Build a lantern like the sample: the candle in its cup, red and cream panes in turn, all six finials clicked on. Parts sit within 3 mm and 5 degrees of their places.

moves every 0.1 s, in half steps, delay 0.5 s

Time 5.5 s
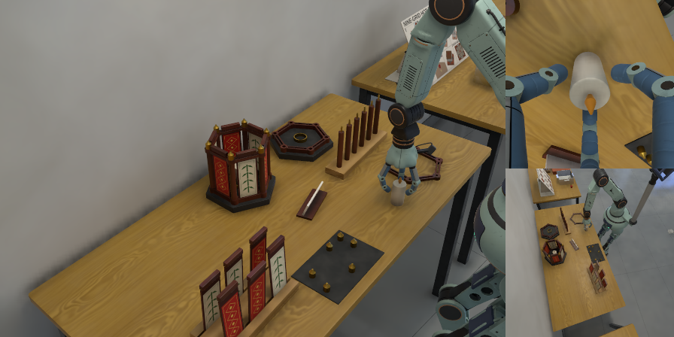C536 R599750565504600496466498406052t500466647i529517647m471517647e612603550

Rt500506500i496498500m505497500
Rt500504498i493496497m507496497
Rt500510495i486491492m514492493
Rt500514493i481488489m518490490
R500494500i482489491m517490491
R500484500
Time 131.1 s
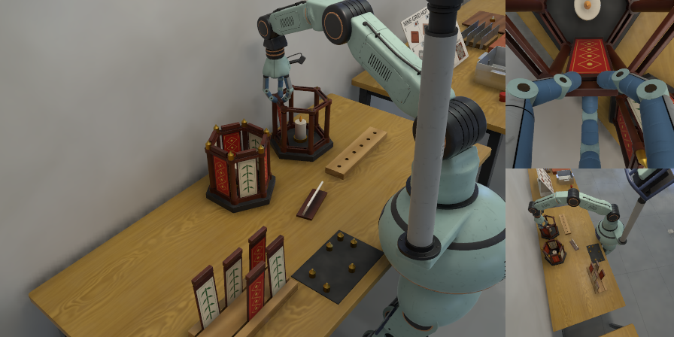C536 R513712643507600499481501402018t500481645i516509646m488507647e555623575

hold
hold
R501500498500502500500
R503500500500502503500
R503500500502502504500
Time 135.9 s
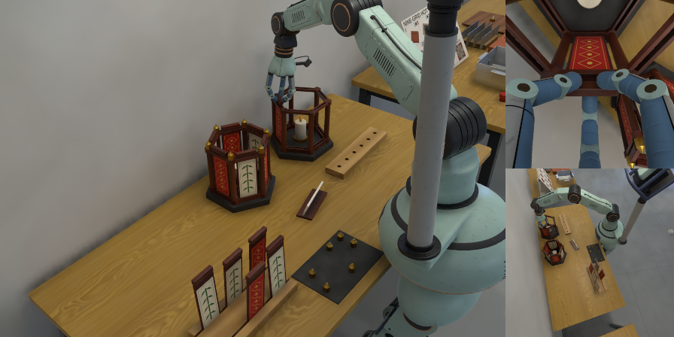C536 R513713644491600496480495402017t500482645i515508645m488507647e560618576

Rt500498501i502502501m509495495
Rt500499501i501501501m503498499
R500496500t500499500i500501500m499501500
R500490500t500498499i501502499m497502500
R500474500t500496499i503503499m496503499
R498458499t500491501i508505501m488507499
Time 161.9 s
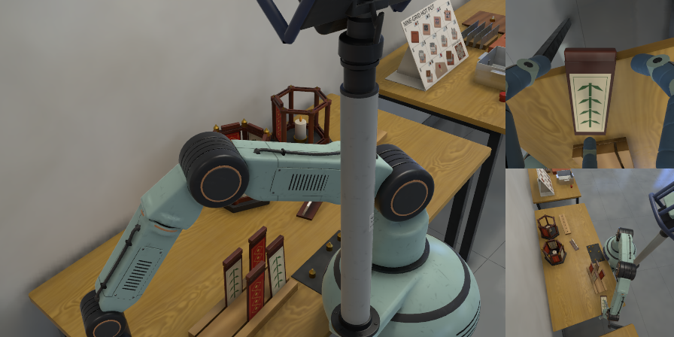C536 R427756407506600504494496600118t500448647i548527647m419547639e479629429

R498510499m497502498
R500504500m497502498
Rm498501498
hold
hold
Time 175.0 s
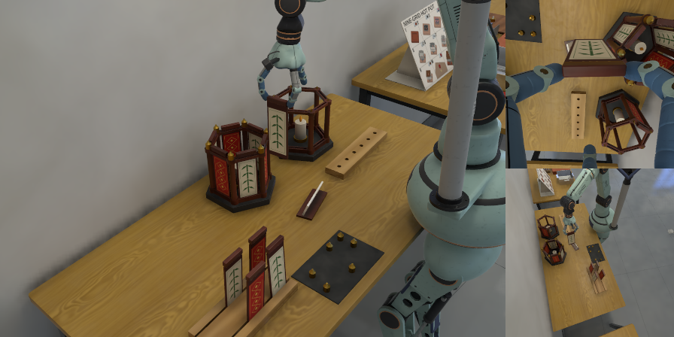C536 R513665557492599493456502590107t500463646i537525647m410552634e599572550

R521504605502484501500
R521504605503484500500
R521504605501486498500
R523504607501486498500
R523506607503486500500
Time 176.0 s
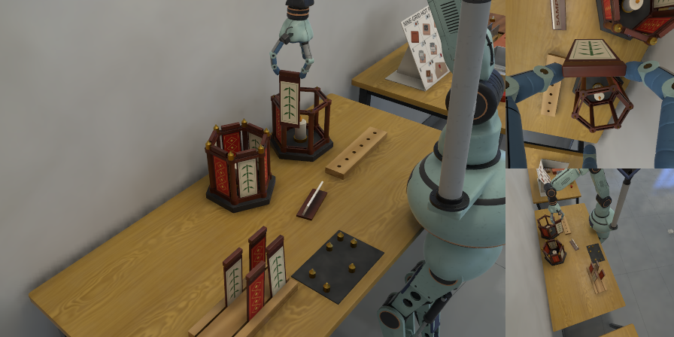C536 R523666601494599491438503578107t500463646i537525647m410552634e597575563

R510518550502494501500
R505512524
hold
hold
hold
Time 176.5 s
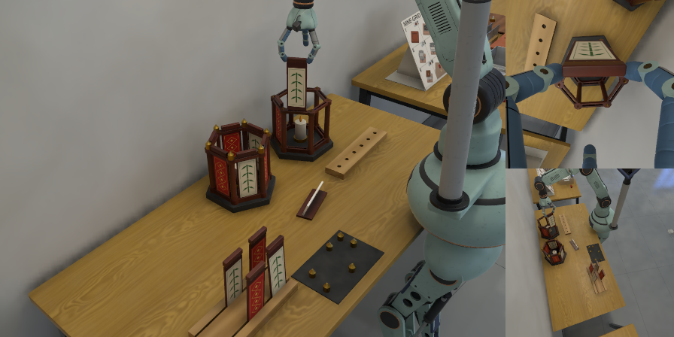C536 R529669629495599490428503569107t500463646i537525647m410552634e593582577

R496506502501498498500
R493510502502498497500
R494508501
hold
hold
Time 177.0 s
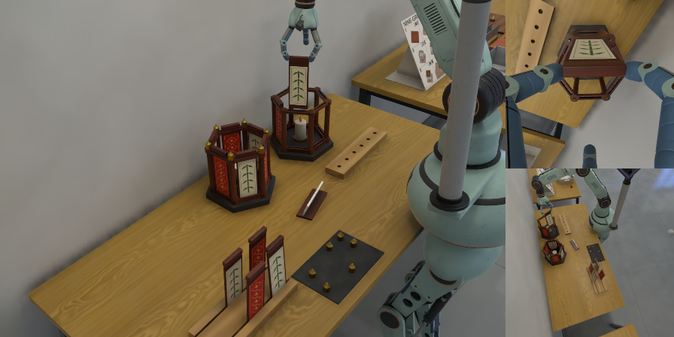C536 R530671635495599491426502567107t500463646i537525647m410552634e592584581

R498500499
R497502498
hold
R500502497
hold
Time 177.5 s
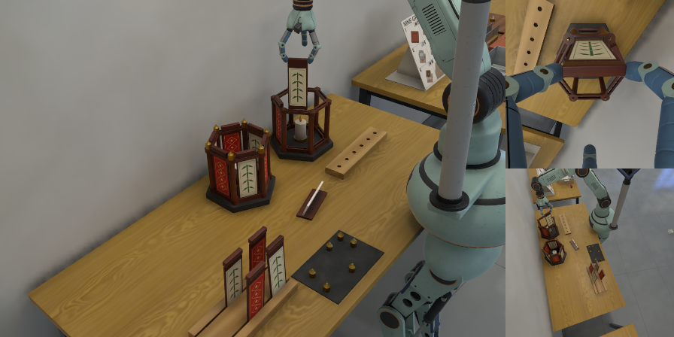C536 R529673636496600492425502566107t500463646i537525647m410552634e591585581

hold
hold
R499500502
hold
R500502500
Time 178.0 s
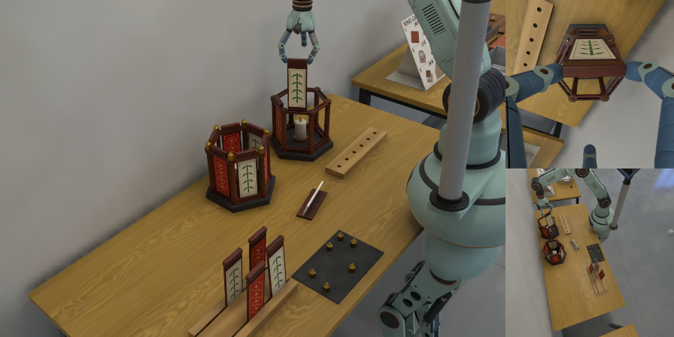C536 R529673635496600492425502566107t500463646i537525647m410552634e590585581

R500504500
R500506500
R500506500
hold
hold
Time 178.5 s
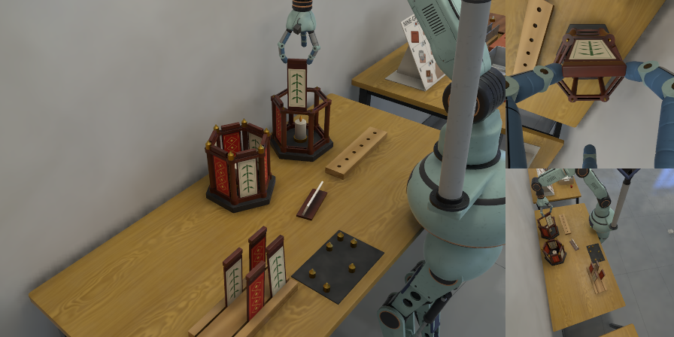C536 R529673635496600492425502566107t500463646i537525647m410552634e590586581

hold
R502504501
R503508502
R503508502499500502500
R502508501
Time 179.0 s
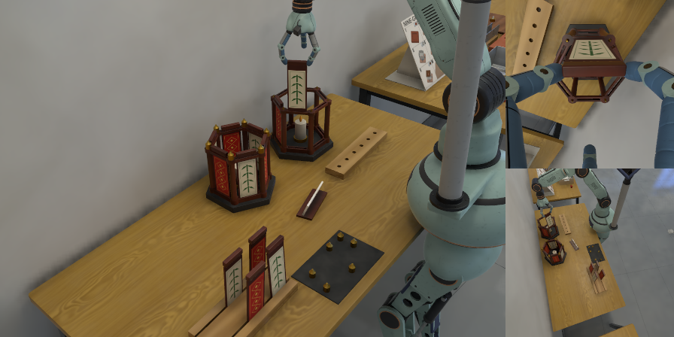C536 R529675635496600492425502566107t500463646i537525647m410552634e590586582

hold
hold
hold
R502518501
R502536501
R499548502
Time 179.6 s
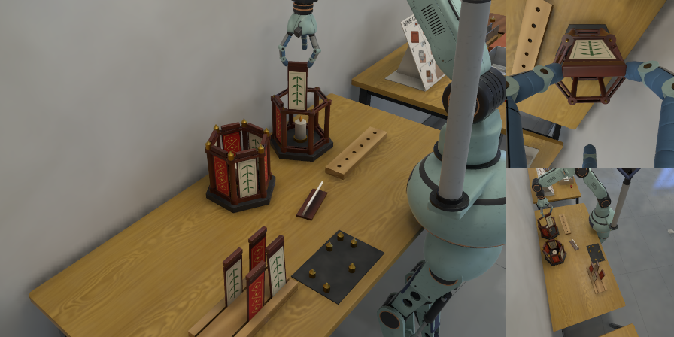C536 R529676636495600491425502566107t500463646i537525647m410552634e590586582

R500554500
R500556500
R500556500
R500556500
R500558500502502501500
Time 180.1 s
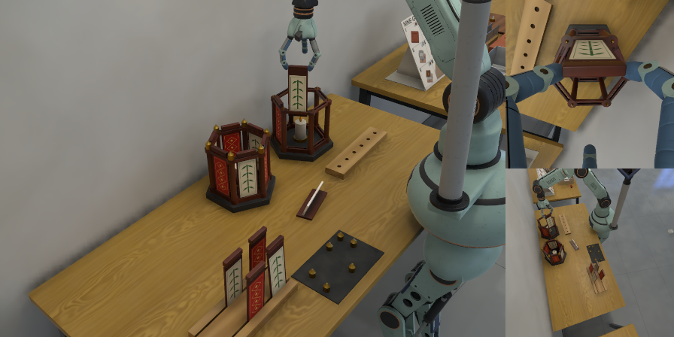C536 R529680636495600491425502566107t500463646i537525647m410552634e589587583

R500558500
R502556501500500500500
R502544501
R500532500
R500516500
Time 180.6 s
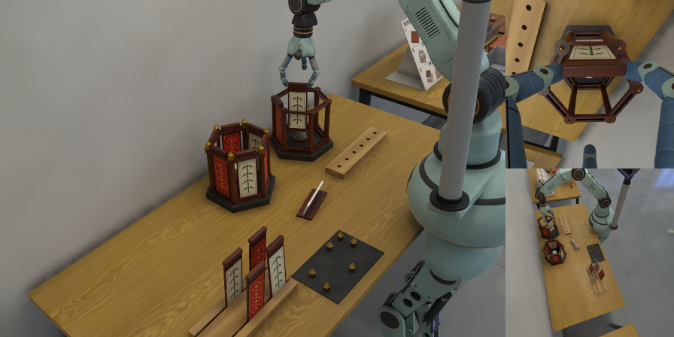C536 R529696636495600491425502566107t500463646i537525647m410552634e586591587

R500506500
hold
hold
hold
R501500498
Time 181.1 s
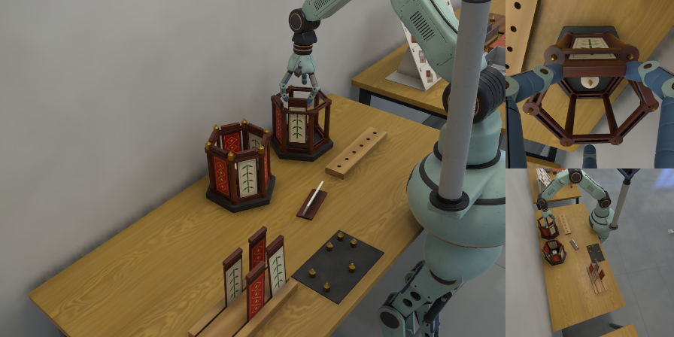C536 R529709636495600492425502567107t500463646i537525647m410552634e582596590

R500500497502500501500
R500498497
hold
hold
hold
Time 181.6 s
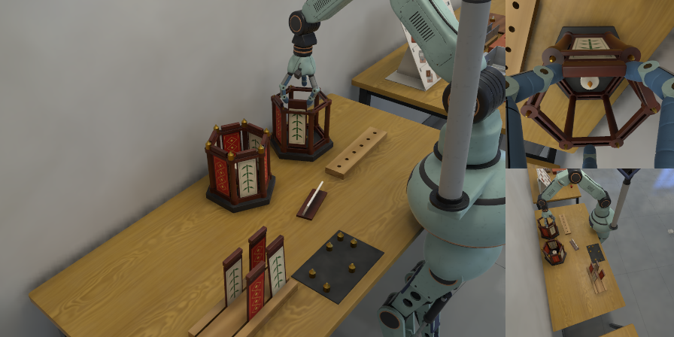C536 R529710636495600492425502567107t500463646i537525647m410552634e582597590

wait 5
R500500500497500500500
hold
hold
hold
R500500500
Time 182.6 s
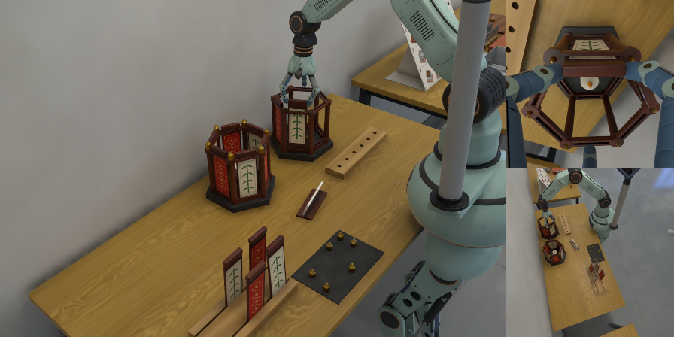C536 R529709636495600492425501567107t500463646i537525647m410552634e582596590

hold
hold
R500504500
R500508500
R500508500
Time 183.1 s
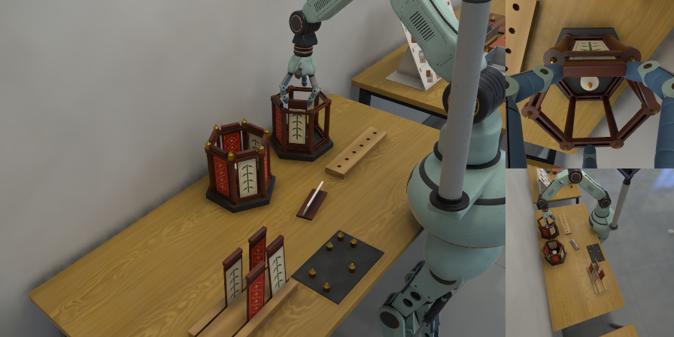C536 R529709636494599491425502567107t500463646i537525647m410552634e582596590

R500506500
R500506500
R500506500
R500504500
hold
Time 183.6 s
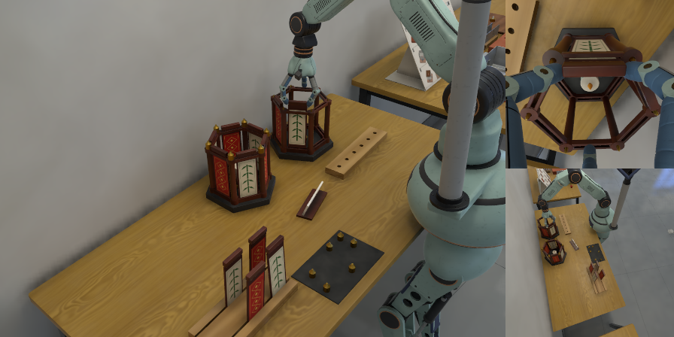C536 R529711636494599491425502567107t500463646i537525647m410552634e582597591

hold
R500504500
R500506500
R500506500
hold
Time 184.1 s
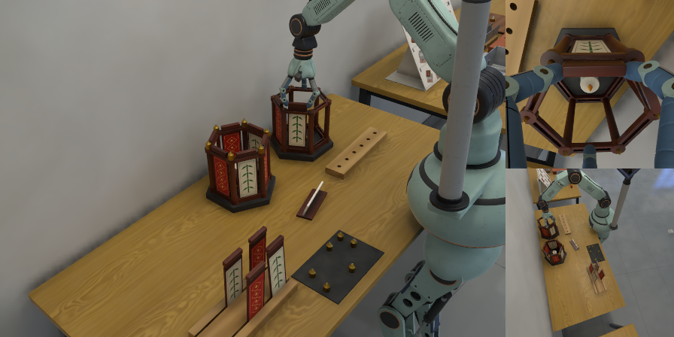C536 R529712636494599491425502567107t500463646i537525647m410552634e582597591

hold
hold
Rt500490500i508504500m507496505
Rt500489501i508505500m508496506
Rt500488501i508505500m508495506
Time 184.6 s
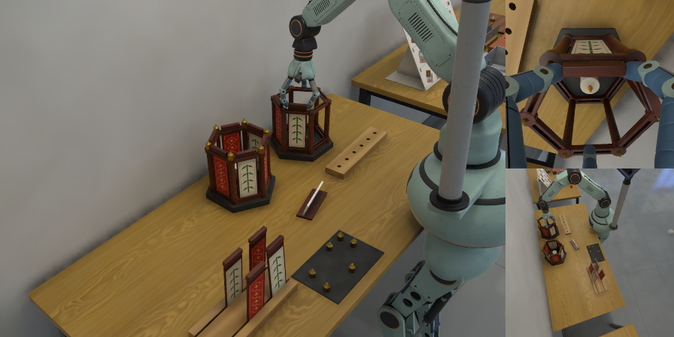C536 R529713636494599491425502567107t500463646i537525647m410552634e581598591

Rt500493500i504502500m507496505
Rt500496500i501501500m507496505
Rt500501499i499499500m507496504
Rt500506499i498499500m507496504
Ri498499500m506496503
Ri498499500
Rt500502500m502499501
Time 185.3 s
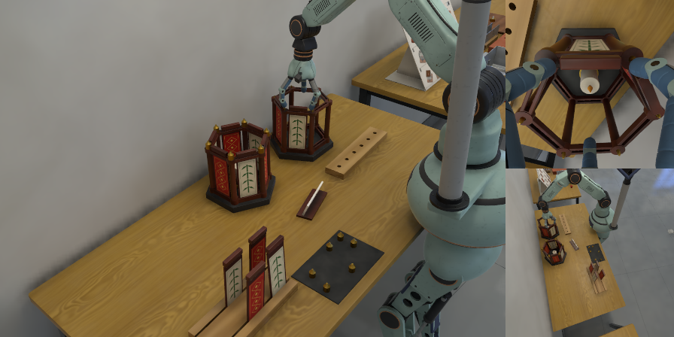C536 R529713636494599491425502567114t500452646i545529647m419547640e581598591

Rt500501500i498498500
Ri497498500
R500498500i497497500
R500486500i497498500
R500474500
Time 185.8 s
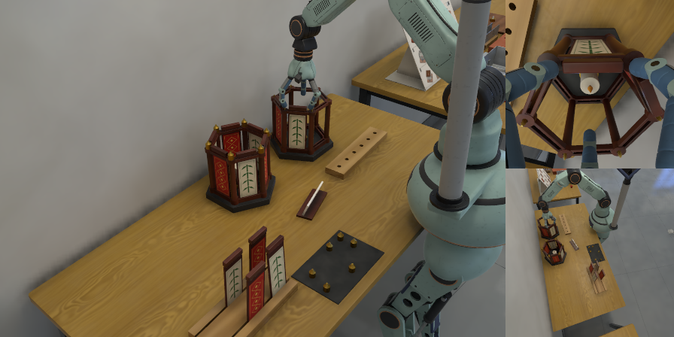C536 R529713636494599491425502567102t500457645i543528647m428541646e581598591

R500462500i501500500
R500456500i503500500
R500462500
R500474500
R500488500
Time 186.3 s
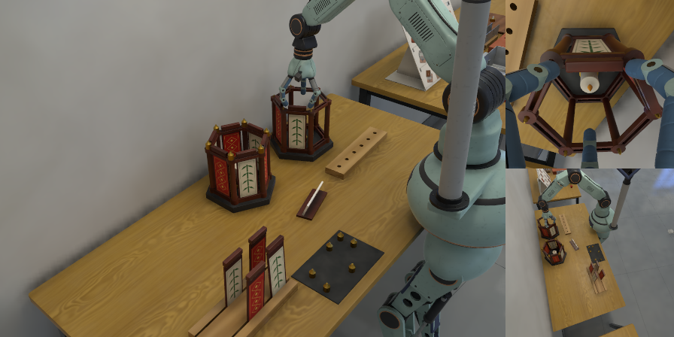C536 R529711636494599491425502567099t500457645i540526647m429541646e582597591

R500496500i501500500
hold
hold
R495500474500496500500t500509502i490494500m511494501
R489500444501490498500
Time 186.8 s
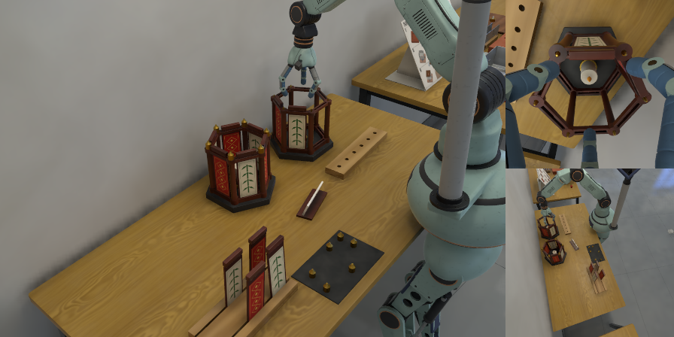C536 R529702636494599491425502567100t500457645i543526647m429541646e584593588

R484500418503486500500t500510501i490494500m510494500
R479502400501482498500i489493499m508495499
R478502392501480498500t500506499i490494499m509495499
R479502390500480500500t500504500i495497500m509495500
R479502390500480500500i496498500m510494500
R479500390501480498500i498499500m511494500
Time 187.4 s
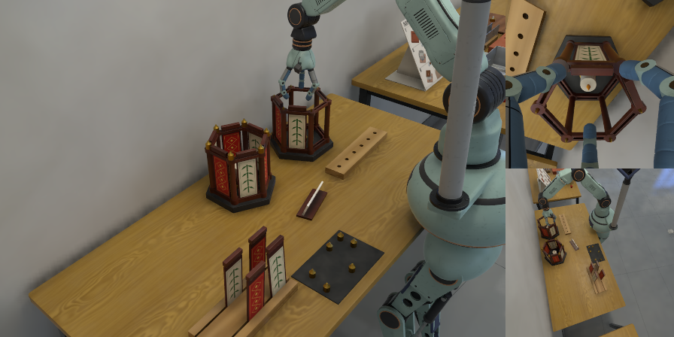C536 R528702628495600492422502563082t500465647i535521647m439536647e584591585

R478502392501480498500m510494500
R478502392500480500500m510494500
R479502390500480500500m510494500
R478500392500482500500m510494500
R478502392500482500500m510494500
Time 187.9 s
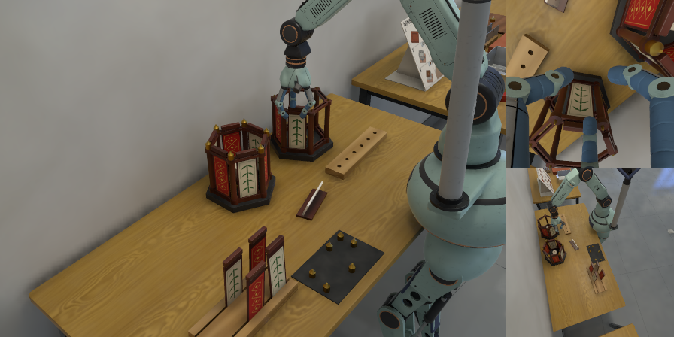C536 R522702599498600493412501548059t500472647i525515647m452528647e583585571

R478502392500480500500i499499500m504497500
R478502392500480500500t500504498i494496498m503498498
R478502392500480500500t500499500i500499500m504498500
R478504392500480500500t500499500i501501500
R479504390500480500500i503502501
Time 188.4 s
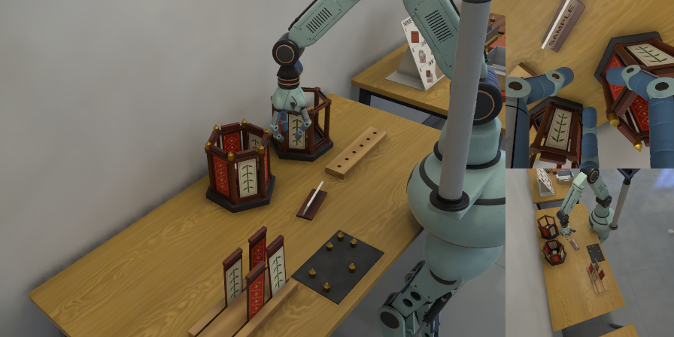C536 R516703569499600494405501531046t500472647i524514647m467519647e580583558

R478502392500480500500m502499500
R478502392500480500500
R478504392500480500500
R478504392500482500500
R478504392500480503500
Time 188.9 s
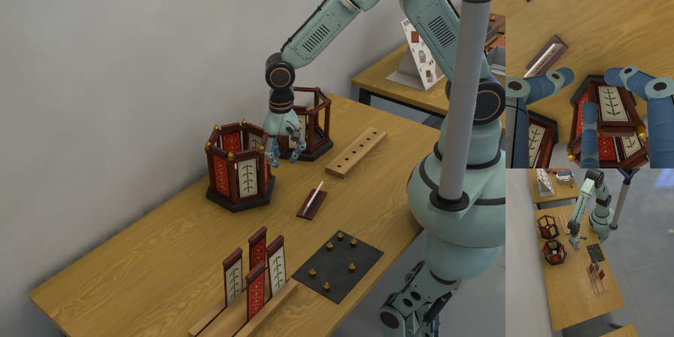C536 R510704539501600496401501512040t500472646i523513646m474515647e576584546

R478504392500480503500
R479506390500480500500
R479506390500480500500
R477506391502480501500
R478506392500480503500
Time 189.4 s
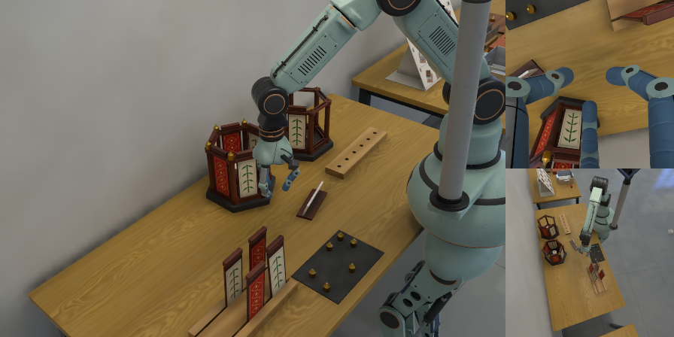C536 R504704509502600498400501494040t500472646i524514647m475514647e570589532

R478508392499482502500
R479510397499482502500
R484512418500484500500
R491512446500490500500
R495508474499496502500
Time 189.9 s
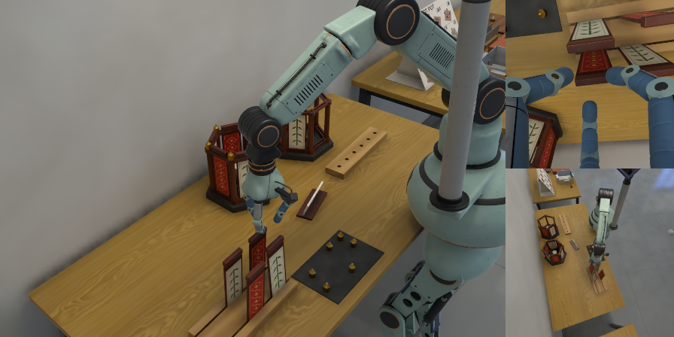C536 R498706480501600500403501475040t500472646i524514647m475514646e565599516

hold
hold
R500500500
R500502497
R499512494504500505500
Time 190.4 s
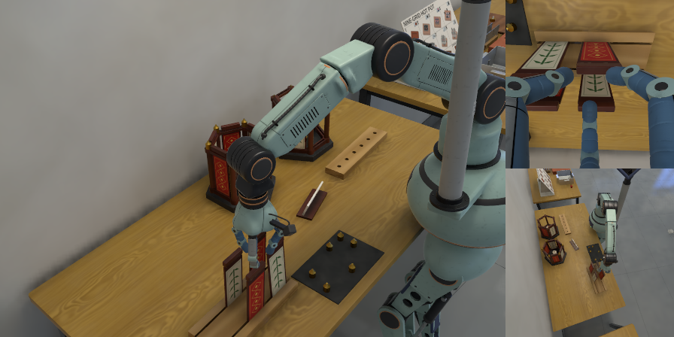C536 R494709458501600501407501463040t500472646i524514647m475514646e561612502

R500522490507502510500
R501532486510502513500
R501538486510502510500
R500534493
R501524498
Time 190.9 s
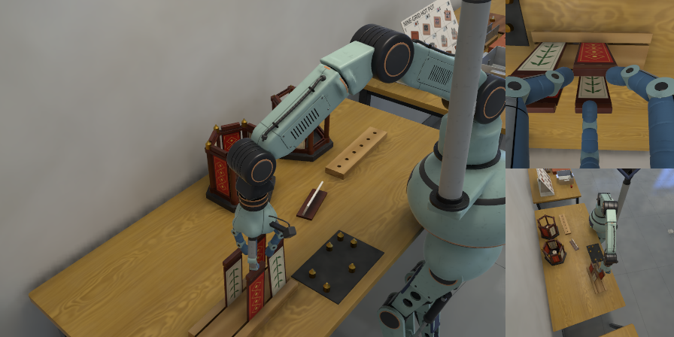C536 R493709458500600500407500463040t500472646i524514647m475514646e560613502

R500514500
R500506500
R500500500502500501500
hold
hold
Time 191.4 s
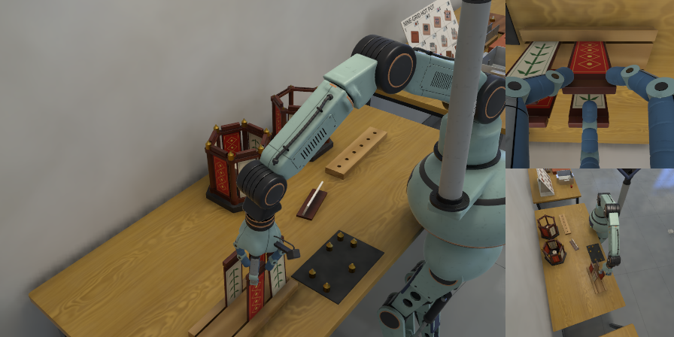C536 R493717455492599507407495464040t500472646i524514647m475514646e561616497

Rt500507500i494497500m507496500
Rm506496501
Ri495497500m507496500
Rm508495499
Rm509495498
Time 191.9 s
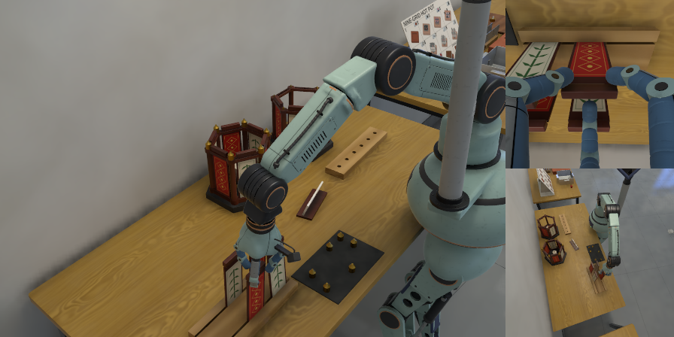C536 R493719455492599508407495464040t500472646i524514647m475514646e561617496

Rm509495498
Rm509495497
Rm510495496
Ri499500500m510495496
Ri498501500
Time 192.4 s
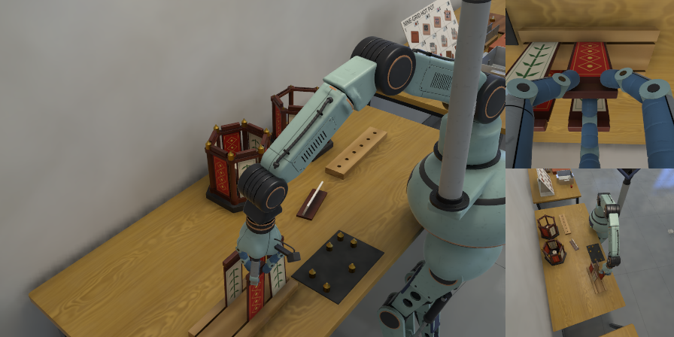C536 R493719455492599508407495464024t500479646i518511647m484509646e561617496

Rt500501500i497501499
Ri496501499
Rt500502500
R500490500
R500474500
R500446500
R501424498
R500404500
R500394500
R500390500
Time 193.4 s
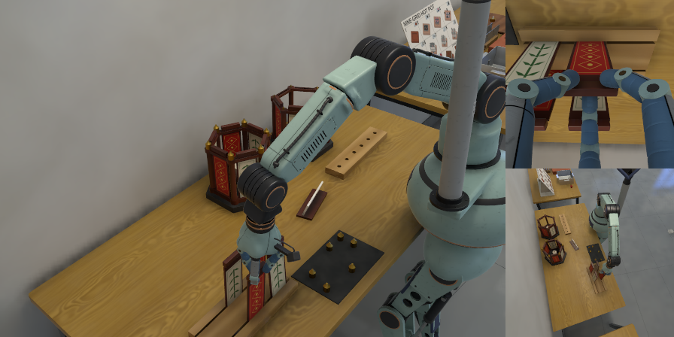C536 R493718455492599508407495464021t500479647i518510647m488507647e561617497

R500392500
R498402499
R500418503
R507438528
R515452556
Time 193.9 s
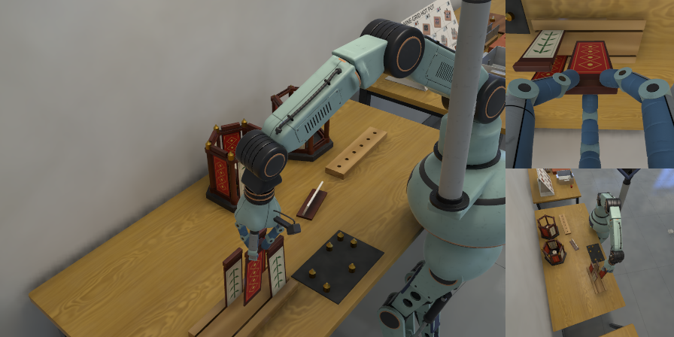C536 R493697455492599508407495464021t500479647i519510647m489507647e565608499

R524462582498500499500
R529470599
R530478604
R531482605501502498500
R533486604
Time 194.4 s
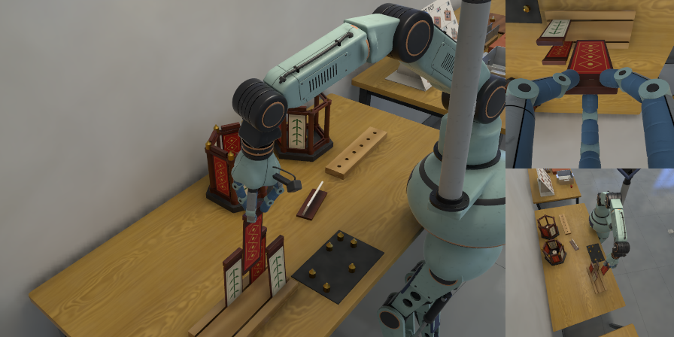C536 R494672457492599508407495464021t500479647i519510647m489507647e569601503

R531486605
R531488605
R530490604498502499500
R530492604
R531492605
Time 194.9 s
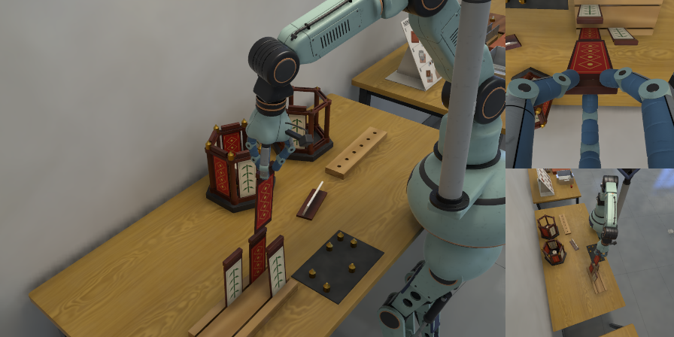C536 R501665483492599507407495464021t500479647i519510647m489507647e580584520

R531494605
R531496605501500498500
R531496605
R530496604501502498500
R530496604
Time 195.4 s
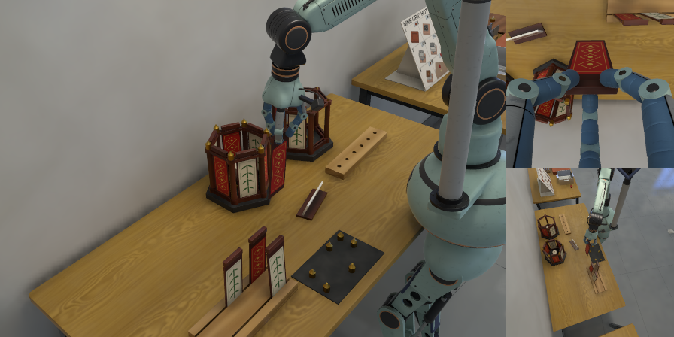C536 R510662511493600505406495465021t500479647i519510647m489507647e593574535

R530498604
R531500605501502498500
R530500607
R529500606
R529502606501500498500
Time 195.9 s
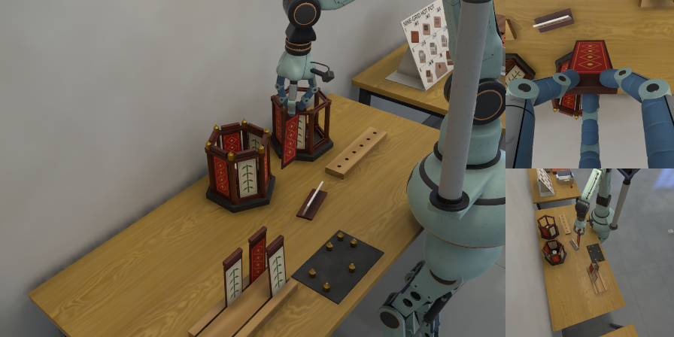C536 R519661540493600505406496466021t500479647i519510647m489507647e605570544

R529502606
R530504607501502498500
R529504606
R529506606
R529510606
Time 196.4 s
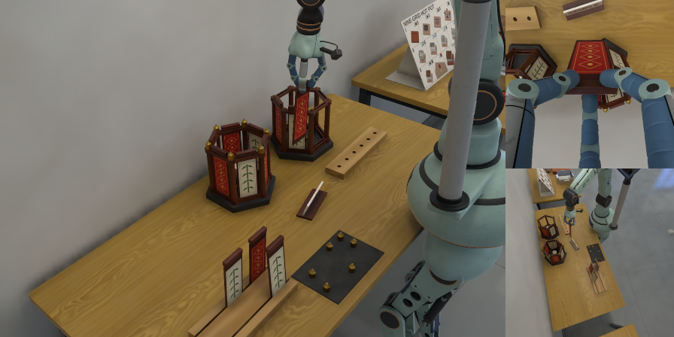C536 R527661569494600505406496467021t500479647i519510647m489507647e611569549

R529510606
R529514606501502498500
R529516606
R527522602
R525528593501500498500
